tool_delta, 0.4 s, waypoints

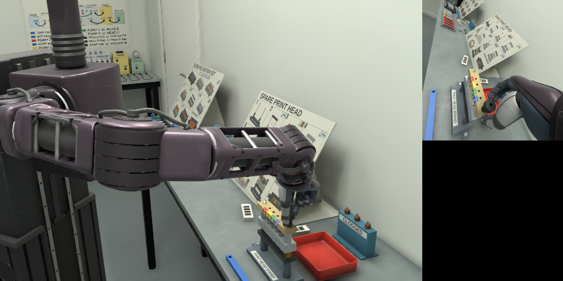R 142 403 711, -6 100 5, 45 -2 89, 32, tips 12 17 105, 20 61 106, 6 62 105, -8 34 55, -18 33 50. Base. Camera 559, -1 33 95, 100 3 0

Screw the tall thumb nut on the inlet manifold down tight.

R501502499502501448499t500500500m500500500r500501500l501500499
